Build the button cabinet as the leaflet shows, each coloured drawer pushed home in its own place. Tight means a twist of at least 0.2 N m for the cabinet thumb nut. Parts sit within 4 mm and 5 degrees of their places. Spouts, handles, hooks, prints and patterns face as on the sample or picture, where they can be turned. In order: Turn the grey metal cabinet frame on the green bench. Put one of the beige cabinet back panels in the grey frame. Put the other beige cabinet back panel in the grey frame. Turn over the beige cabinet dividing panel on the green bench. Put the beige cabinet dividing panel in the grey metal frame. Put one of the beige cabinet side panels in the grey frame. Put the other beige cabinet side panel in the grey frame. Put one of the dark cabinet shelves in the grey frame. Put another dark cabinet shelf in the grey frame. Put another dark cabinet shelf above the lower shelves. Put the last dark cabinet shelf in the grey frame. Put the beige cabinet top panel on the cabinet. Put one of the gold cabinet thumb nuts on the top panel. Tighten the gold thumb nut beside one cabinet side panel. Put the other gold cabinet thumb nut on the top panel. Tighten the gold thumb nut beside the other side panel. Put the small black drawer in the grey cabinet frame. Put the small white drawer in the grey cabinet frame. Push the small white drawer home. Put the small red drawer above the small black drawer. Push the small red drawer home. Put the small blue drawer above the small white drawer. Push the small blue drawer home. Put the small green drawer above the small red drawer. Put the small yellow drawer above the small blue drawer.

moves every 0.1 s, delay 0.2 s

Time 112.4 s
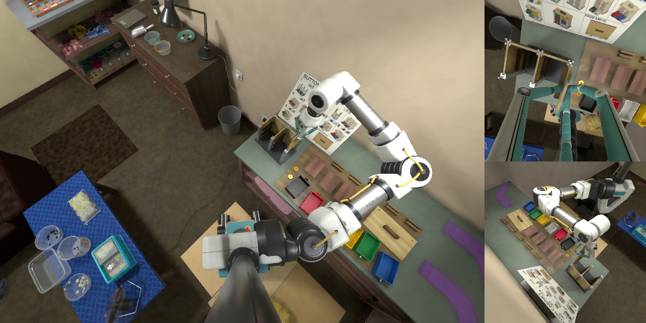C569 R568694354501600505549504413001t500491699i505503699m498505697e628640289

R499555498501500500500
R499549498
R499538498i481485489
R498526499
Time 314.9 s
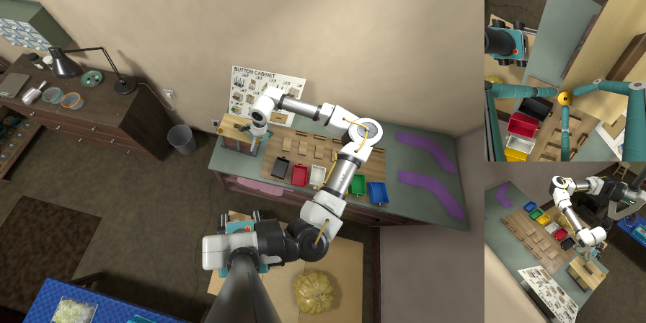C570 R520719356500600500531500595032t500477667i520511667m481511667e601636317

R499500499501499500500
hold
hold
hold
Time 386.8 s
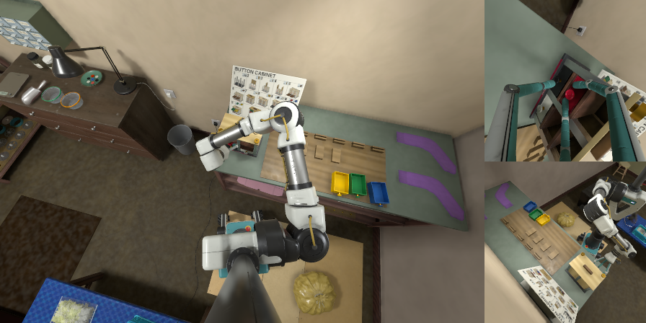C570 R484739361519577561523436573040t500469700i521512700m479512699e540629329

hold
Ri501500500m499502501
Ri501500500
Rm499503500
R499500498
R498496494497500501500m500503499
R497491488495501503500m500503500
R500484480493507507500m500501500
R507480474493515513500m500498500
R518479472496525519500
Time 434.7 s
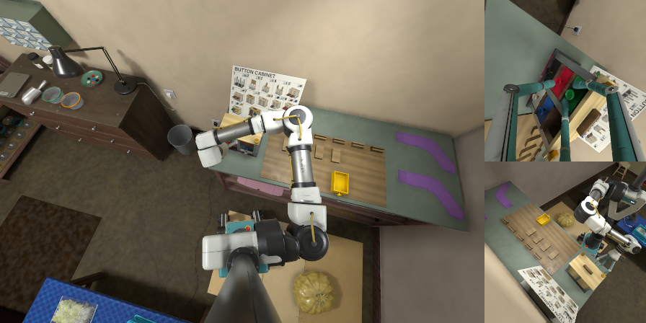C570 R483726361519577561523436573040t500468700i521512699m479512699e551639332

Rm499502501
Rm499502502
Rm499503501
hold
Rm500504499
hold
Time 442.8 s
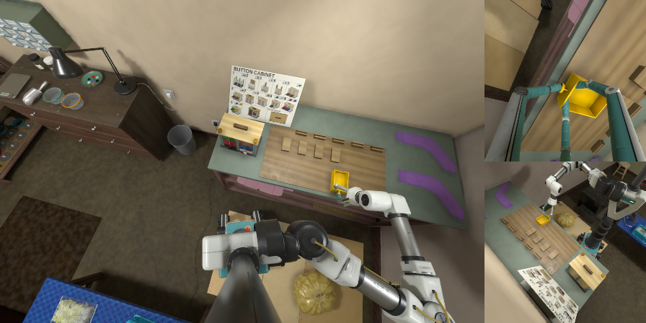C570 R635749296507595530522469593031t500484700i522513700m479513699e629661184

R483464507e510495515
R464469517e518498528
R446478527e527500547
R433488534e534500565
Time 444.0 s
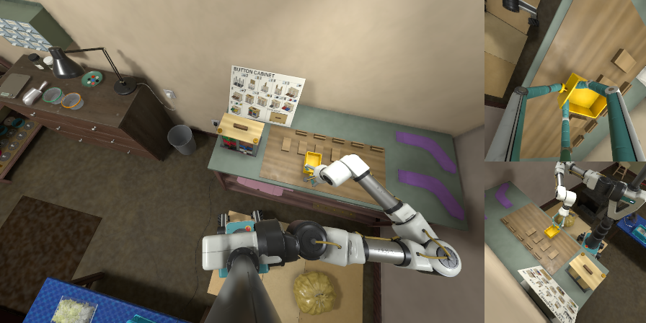C570 R592734320507595530522469593031t500484700i522513700m479513699e646657230

R417500521500501501500e464488620
R415506507
R416511494500502501500
R418516480500502501500
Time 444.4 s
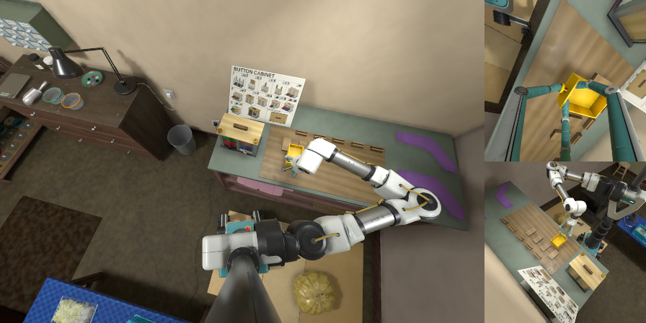C570 R567733330507595530522469593031t500484700i522513700m479513699e641654268

R421520469500503500500e432509589
R424522462e422514582
R425521460500503501500
R424513462499503501500
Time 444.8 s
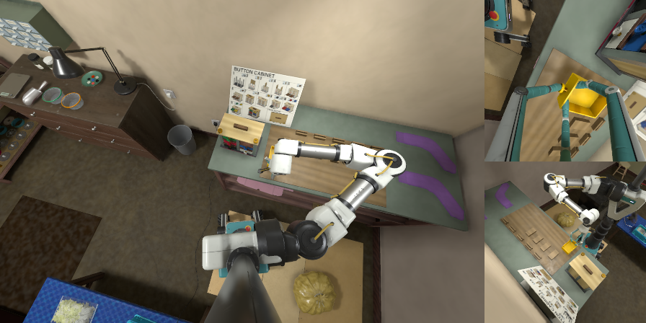C570 R542738327508595529524470592031t500484700i522513700m479513699e623653300

R423501469499503501500
R427481484
R435462499
R448446513500501501500
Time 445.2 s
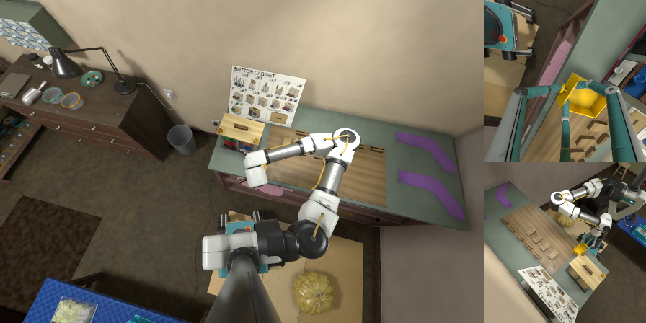C570 R519742315509596528527470591031t500484700i522513700m479513699e594659323

R460440521
R472450524
R482466523500500500500
R490483517
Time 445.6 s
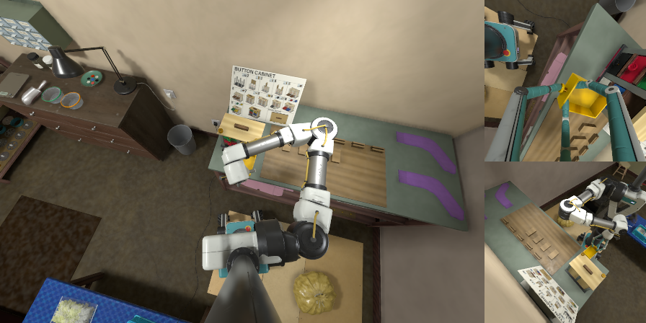C570 R502728318509596528529471591031t500484700i522513700m479513699e577652330

R496495511
R498500505
hold
hold
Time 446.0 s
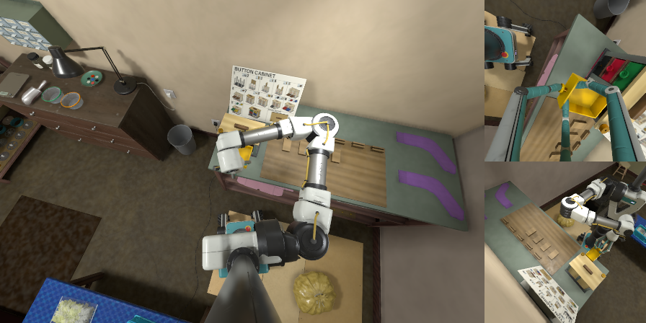C570 R498720324509596527529471591031t500484700i522513700m479513699e575647330

hold
R499501498
hold
hold
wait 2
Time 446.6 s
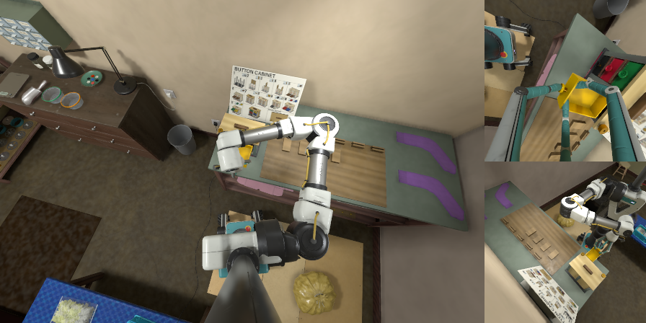C570 R498720325509596528529471591031t500484700i522513700m479513699e575647330

R499501500
R500502502500501501500
R502502506
R503501508
R503500510
R503500510
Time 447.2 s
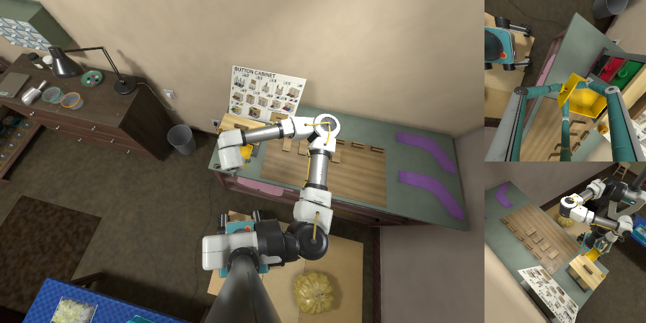C570 R498720326508596527530471591031t500484700i522513700m479513699e576648330

R502500509
R501501506
R500501503
hold
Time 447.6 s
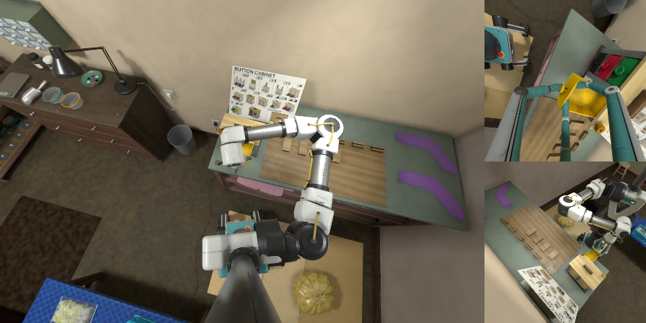C570 R499720330508596527530472591031t500484700i522513700m479513699e579648329

hold
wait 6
R500501503
R503502509501500500500
R506502519
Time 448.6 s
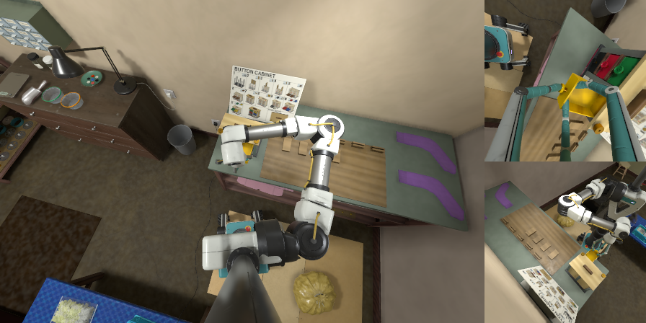C570 R499720331508596527530472591031t500484700i522513700m479513699e580648329

R509501528
R510500534
R511500536
R510501531
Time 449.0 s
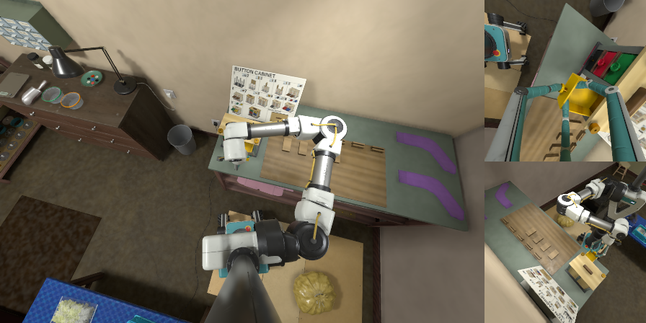C570 R501721336508596528530471591031t500484700i522513700m479513699e583648328

R507501524
R505501516
R503500510
R501500505
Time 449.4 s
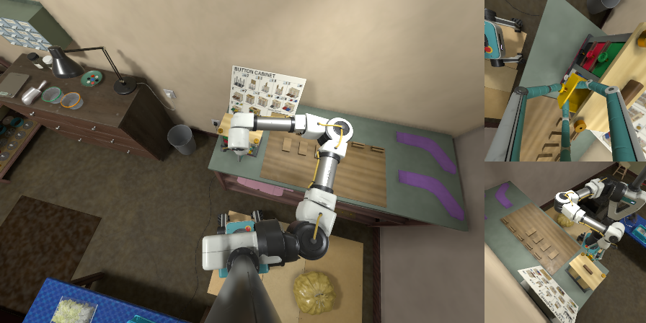C570 R504721347508596528530471591031t500484700i522513700m479513699e588649326

hold
hold
hold
hold
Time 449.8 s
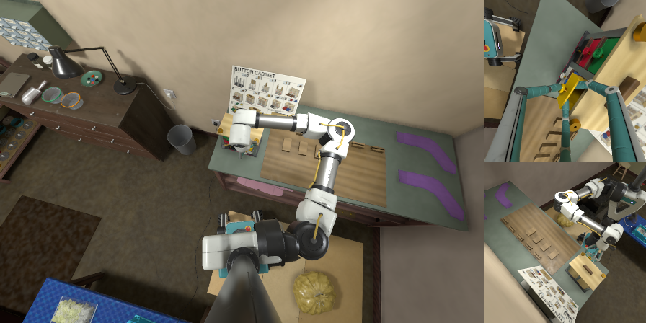C570 R505721350508596528530471591031t500484700i522513700m479513699e589649326

Rt500495499i499498499m500498500
Rt500496498i499497498m501497500
Rt500496498i498497498m501496500
Rt500495499
Rt500492500i499499501
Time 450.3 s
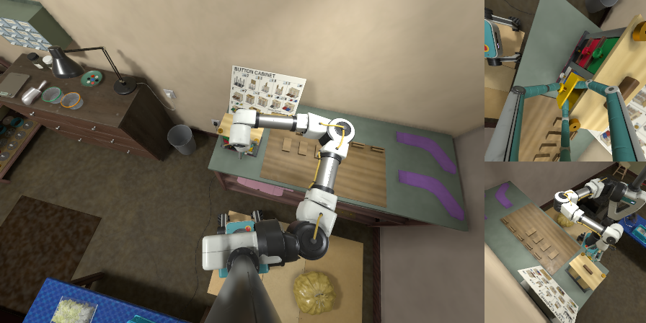C570 R505721350508596528530471591033t500480699i521512699m479512700e589649326

Rt500490501i500501501m500501500
Rt500490501i501502501m500502500
Rt500495501
Rt500500501m499501500
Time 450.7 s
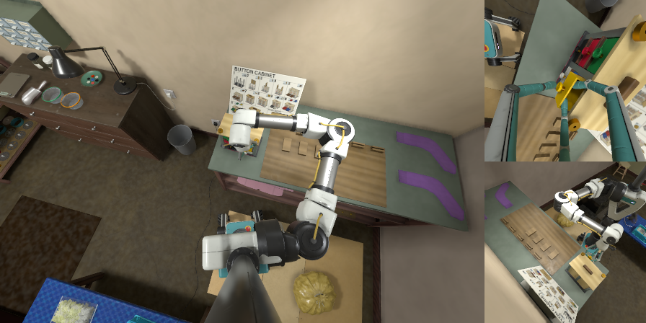C570 R505721350508596528530471591037t500470699i520511699m479510700e589649326

Rt500503500
hold
hold
R499497498501500499500t500501500
R498493498502499498500
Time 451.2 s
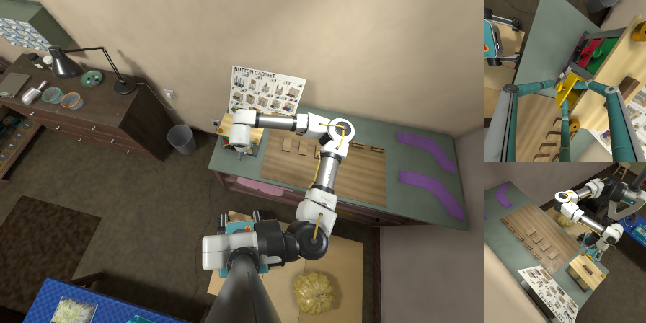C570 R505721350508596528530471591041t500468700i521512699m479512700e589649326

R498488496504499497500
R497485494506499497500
R495488488509500497500
R493492483512500496500
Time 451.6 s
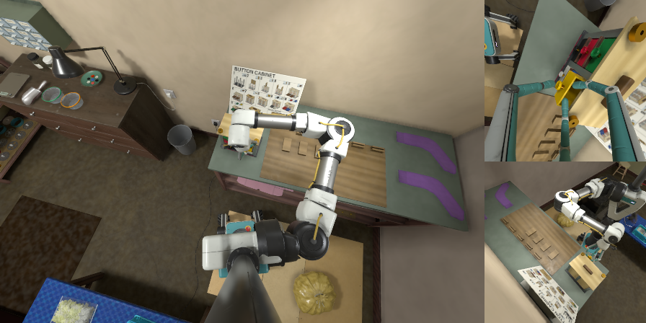C570 R505718350509595531529468590040t500469700i521512699m479512700e588647326

R492499479514500495500e476490507
R492505479515500495500e474493508
R493512483514500495500e475491508
R496518488512500496500e474491505
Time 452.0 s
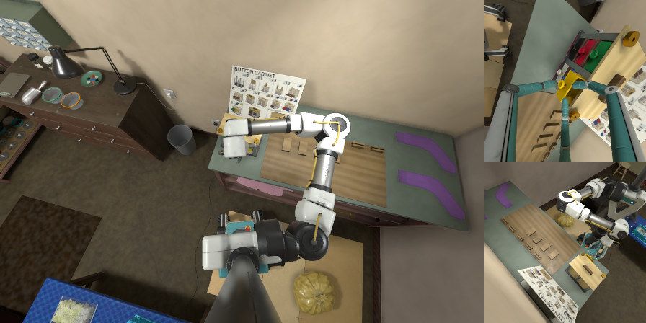C570 R504716346513589543527455585040t500469700i521512699m479512700e582644328

R497521493511500496500e477495505
R498522496510500497500e480502504
R499522498509500497500e483504504
R500520500508500498500e487501503
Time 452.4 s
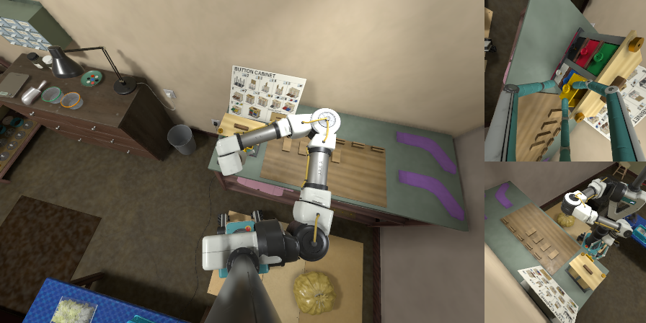C570 R503720343517582555525443578040t500469700i521512699m479512700e573640330

R502513504505500498500e493497500
R503507508e501493498
R504502512
R504501513
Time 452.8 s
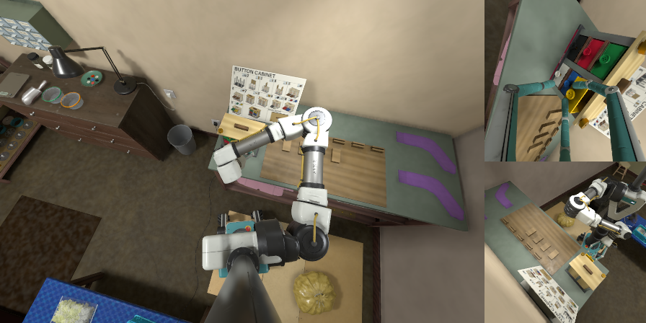C570 R504726345519577561523436573040t500469700i521512699m479512700e567640331

R504501512
R502501510
R501500506
hold
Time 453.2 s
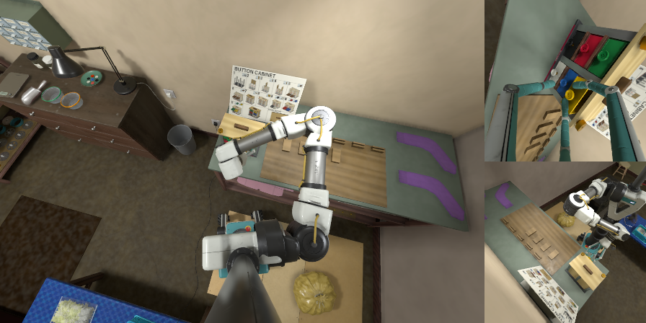C570 R505726349520577561523436573040t500469700i521512699m479512700e569637330

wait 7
R499501499
R499500500
R500500502
R500500504
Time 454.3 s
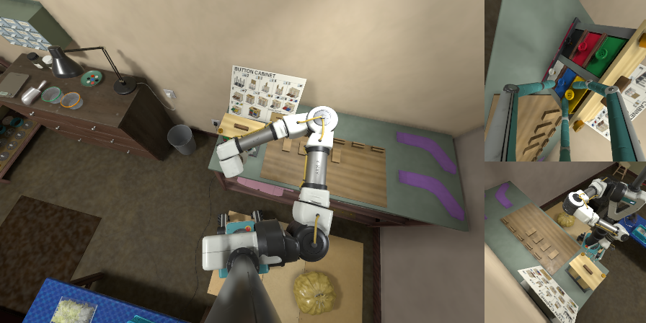C570 R506725350519577561523436573040t500469700i521512699m479512700e570637330

R501500505
R501501505
R501501505
R501501504
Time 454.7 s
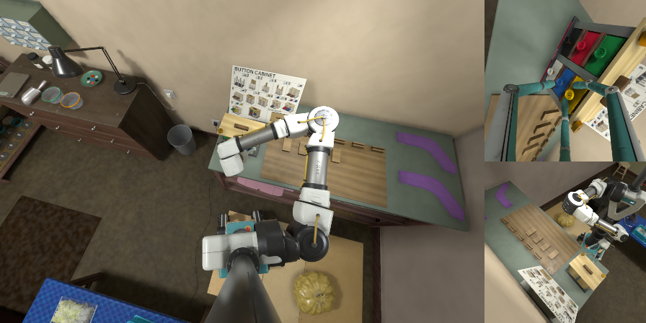C570 R506725352519577561523436573040t500469700i521512699m479512700e571637330

hold
hold
Rm500502500
Ri501501501m501503500
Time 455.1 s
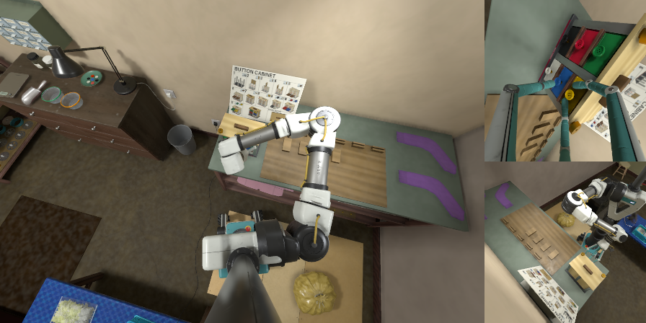C570 R507725354519577561523436573040t500469700i521512699m479511699e572637330

Ri501502501m501505500
Rm500506501
Rm500507501
Ri500502500m500507501
hold
R499500500
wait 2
R498496496498500501500i500499500m500500499
R496492490495500502500i501500500m500500499
R495486480491500503500t500499500i501501500m499500500
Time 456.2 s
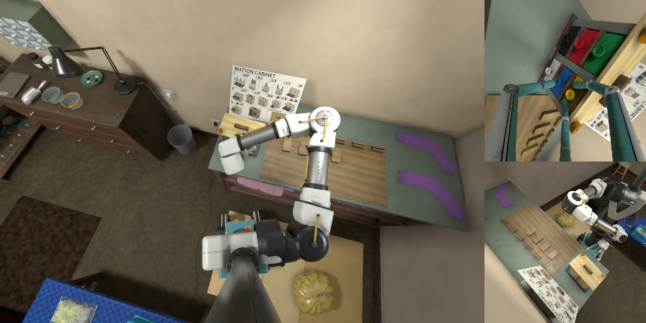C570 R507726354520577561523436573041t500469700i522513700m479512700e572637330

R496481470490500503500t500495500i507504500m492504501
R500478461492500502500t500490500i511506500m488507501
R505477454t500489500i512507500m487507500
R509477451t500494500
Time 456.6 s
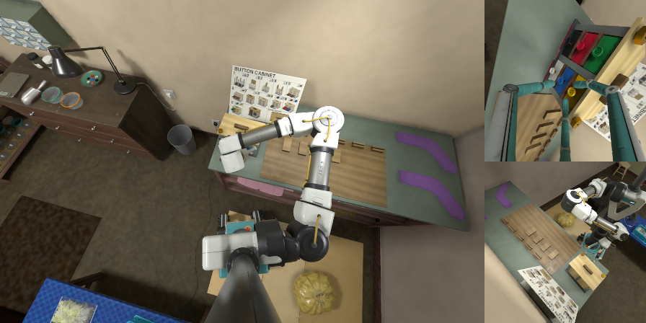C570 R506722349518581556525442577046t500467700i524514700m477514700e574635329

R511477449t500499500e501485496
R511477449t500502500e496472493
R511478450e493467491
R510480455e494464489
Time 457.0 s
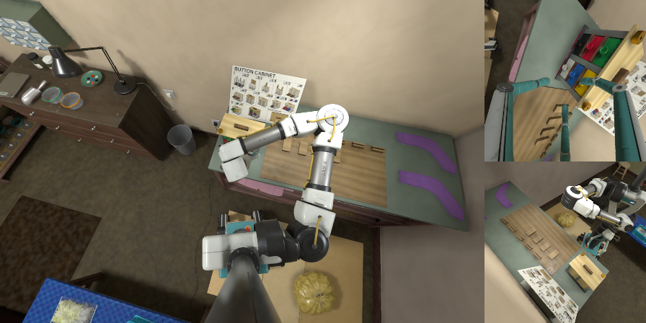C570 R508715334516584553526445579071t500457700i536521700m464520700e574630328

R508484462e495466488
R506489473e500476490
R503494482
R501497489
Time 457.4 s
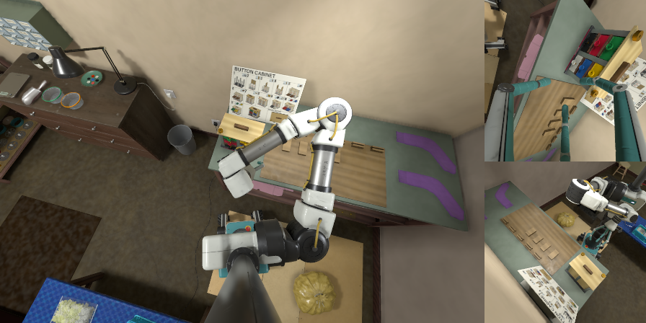C570 R512708320516583553525445579070t500459700i536521700m464521700e570619325

hold
hold
hold
hold
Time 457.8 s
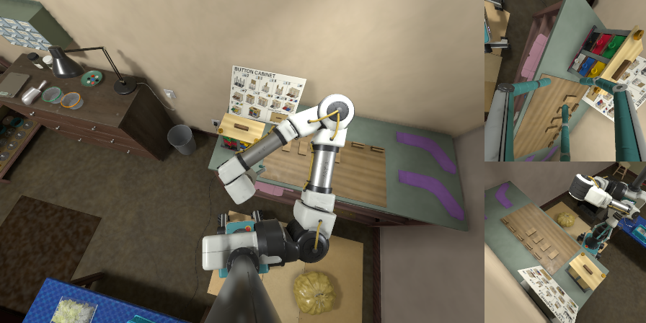C570 R513706316517584552526445580070t500459700i536521700m464521700e568614323

hold
hold
hold
hold
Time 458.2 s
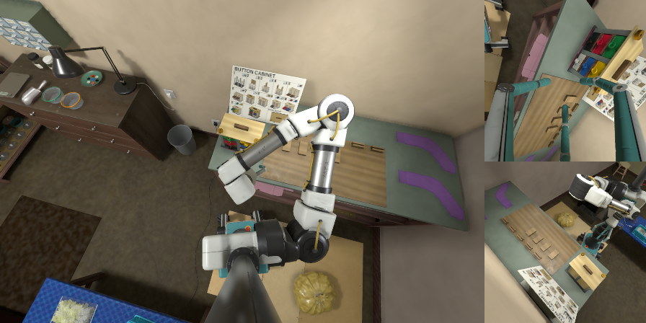C570 R513706316517584552526445580070t500459700i536521700m464521700e568614323

hold
hold
R498501498
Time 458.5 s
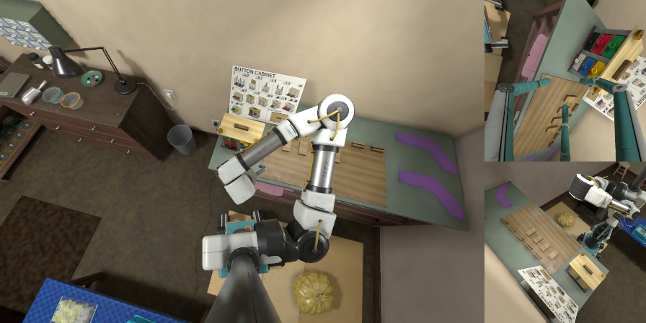C570 R513706316517584552526445580070t500459700i536521700m464521700e568614323

hold
hold
hold
hold
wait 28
done
